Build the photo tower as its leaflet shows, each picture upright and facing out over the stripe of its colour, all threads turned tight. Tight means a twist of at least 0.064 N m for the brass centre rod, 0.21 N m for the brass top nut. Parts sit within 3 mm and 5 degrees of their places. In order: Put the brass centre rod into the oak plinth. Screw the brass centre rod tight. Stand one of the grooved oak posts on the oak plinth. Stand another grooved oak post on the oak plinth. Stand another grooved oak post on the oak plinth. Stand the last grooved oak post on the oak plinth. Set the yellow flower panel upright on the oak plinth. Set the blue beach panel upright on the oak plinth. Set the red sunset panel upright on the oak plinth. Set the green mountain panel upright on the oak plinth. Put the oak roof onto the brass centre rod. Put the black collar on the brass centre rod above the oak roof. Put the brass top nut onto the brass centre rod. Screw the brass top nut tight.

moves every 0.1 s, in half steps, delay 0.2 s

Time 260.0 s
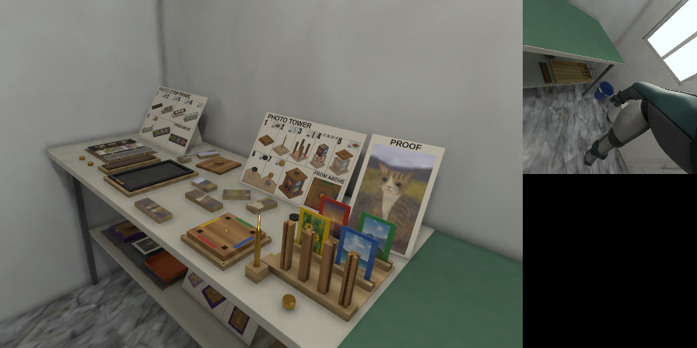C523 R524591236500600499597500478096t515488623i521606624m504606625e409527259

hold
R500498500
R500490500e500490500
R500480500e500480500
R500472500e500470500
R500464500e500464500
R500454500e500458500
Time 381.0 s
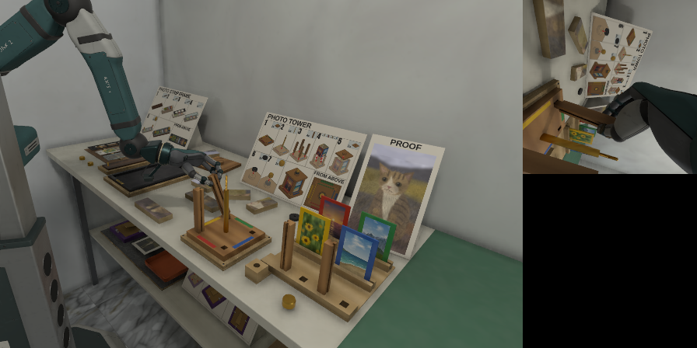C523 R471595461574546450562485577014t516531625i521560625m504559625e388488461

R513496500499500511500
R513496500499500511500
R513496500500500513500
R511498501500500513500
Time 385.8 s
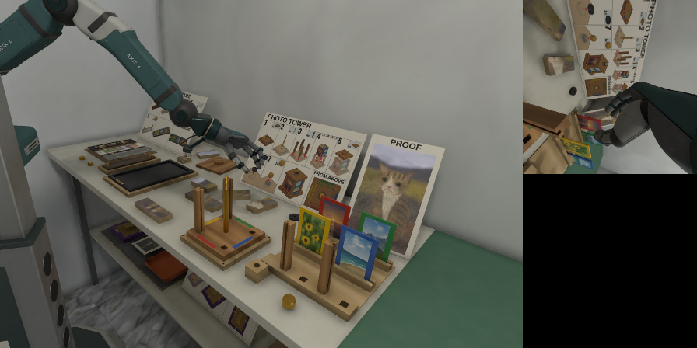C523 R499584464560564451566496575039t515520624i521574625m504574625e387487461

R500500500
B498500500
B491500500
B479500500
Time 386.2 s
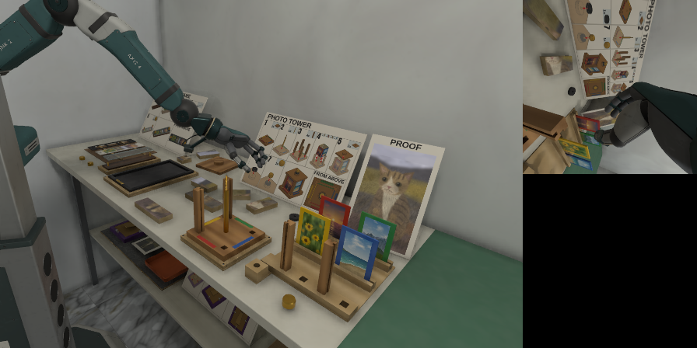C523 R499584464560564451566496575039t515520624i521574625m504574625e388487461

B467500500
B456500500
B448500500
B441500499
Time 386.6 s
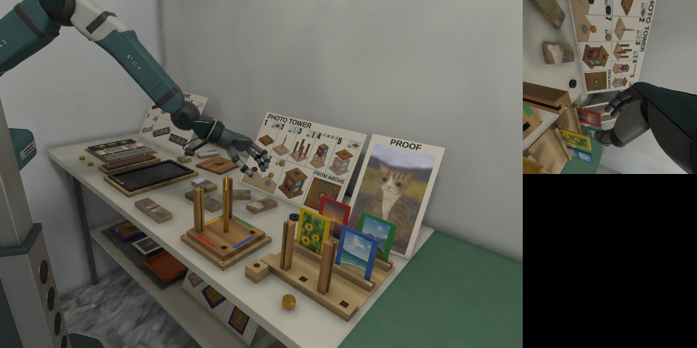C523 R503584451560564451566496575039t515520624i521574625m504574625e391487449

B436500499
B432500500
B432500500
B433500500
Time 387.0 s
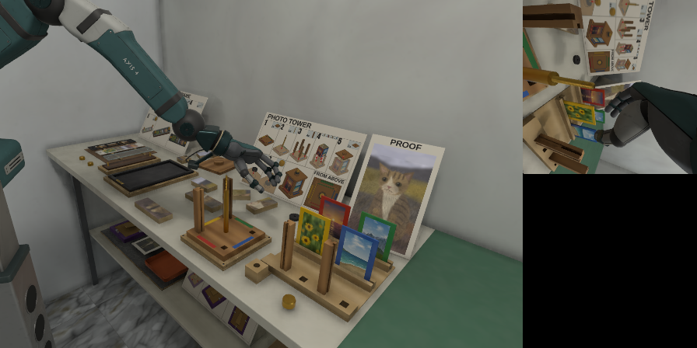C523 R511584422560564451566496575039t515520624i521574625m504574625e398487423

B438500499
B444500499
B451500500
B460500500
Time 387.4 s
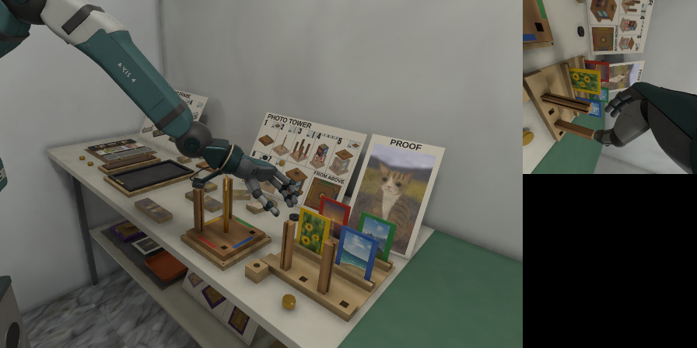C523 R518584398560564451566496575039t515520624i521574625m504574625e406487398

B472500500
B484500500
hold
hold
